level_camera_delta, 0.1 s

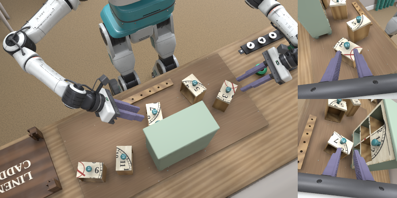R -49 968 385, 73 69 5, 38 -34 -86, 35. L 356 991 519, -72 67 -17, -23 -1 97, 35. Base. Camera 1147, -1 91 42, 100 1 0

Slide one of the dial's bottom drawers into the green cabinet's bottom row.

R504512509523512506500 L500500500 B500500500
